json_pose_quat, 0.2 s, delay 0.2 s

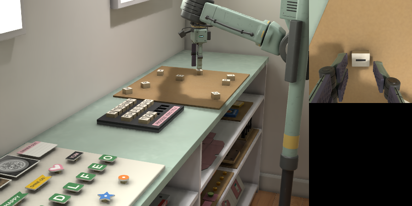R 812 -60 57, 0 0 -100, -91 41 0, 39. Base. Camera -855 1239 547, 80 -52 -30, -54 -84 0
{"arm": {"position": [0.812, -0.060, 0.057], "rotation": [0.002, 0.541, -0.841, 0.000], "gripper": 0.039}, "base": [0.000, 0.000, 0.000]}

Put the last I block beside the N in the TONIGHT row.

{"arm": {"position": [0.812, -0.059, 0.046], "rotation": [0.001, 0.540, -0.841, 0.001]}}
